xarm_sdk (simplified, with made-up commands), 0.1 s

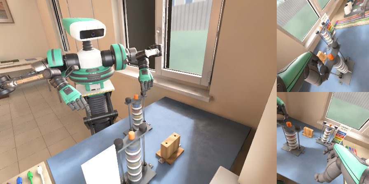R 416 -87 234, -10 31 -94, 94 34 1, 49, tips 15 3 124, 15 90 125, 6 44 75, -10 40 66, -22 39 59. L 417 239 247, -1 0 -100, -96 27 1, 13, tips 17 -28 124, 15 -67 125, 7 -44 65, -9 -40 58, -21 -39 53. Base. Camera 1095 -55 583, -85 33 -41, 38 92 -5
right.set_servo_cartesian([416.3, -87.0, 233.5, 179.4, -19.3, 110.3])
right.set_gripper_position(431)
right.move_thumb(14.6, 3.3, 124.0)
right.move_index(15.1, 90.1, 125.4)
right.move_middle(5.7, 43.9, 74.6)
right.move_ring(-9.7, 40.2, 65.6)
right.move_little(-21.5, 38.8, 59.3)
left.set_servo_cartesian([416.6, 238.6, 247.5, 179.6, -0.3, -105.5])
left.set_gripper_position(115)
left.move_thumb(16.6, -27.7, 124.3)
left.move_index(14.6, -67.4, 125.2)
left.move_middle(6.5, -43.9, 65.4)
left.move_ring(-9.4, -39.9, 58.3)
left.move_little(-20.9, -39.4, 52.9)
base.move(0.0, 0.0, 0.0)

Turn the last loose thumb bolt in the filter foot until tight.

right.set_servo_cartesian([415.7, -87.1, 233.6, 179.4, -19.2, 110.3])
right.move_thumb(14.7, 3.4, 124.0)
right.move_index(15.2, 90.3, 125.4)
right.move_middle(5.7, 44.0, 74.7)
right.move_ring(-9.7, 40.2, 64.9)
right.move_little(-21.4, 38.9, 59.3)
left.set_servo_cartesian([417.4, 239.7, 249.7, 179.9, -0.5, -131.7])
left.set_gripper_position(0)
left.move_thumb(17.7, -61.0, 110.4)
left.move_index(21.2, -33.9, 111.0)
left.move_middle(6.5, -43.9, 62.8)
left.move_ring(-9.9, -40.5, 57.1)
left.move_little(-21.0, -40.4, 51.2)
